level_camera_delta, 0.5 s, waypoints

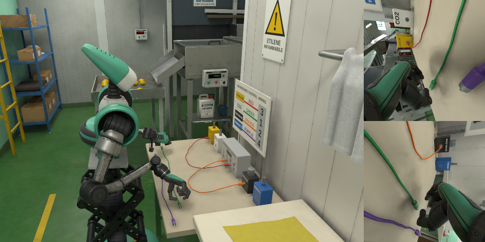R -13 848 1161, 14 71 -70, 98 0 19, 15, tips 17 26 106, 17 68 108, 6 43 74, -10 40 66, -22 39 60. L -138 850 1792, -12 71 70, -99 0 -17, 15, tips 17 -26 106, 17 -68 108, 6 -43 74, -10 -40 66, -21 -39 60. Base. Camera 879, 0 35 94, 100 1 0

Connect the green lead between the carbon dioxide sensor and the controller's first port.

R495530499500497500497t500501501i501498500m500500500r500500500l500500501 L494529499499500500497t500499499i500502499m500500500r500500501l500500501 B500500500
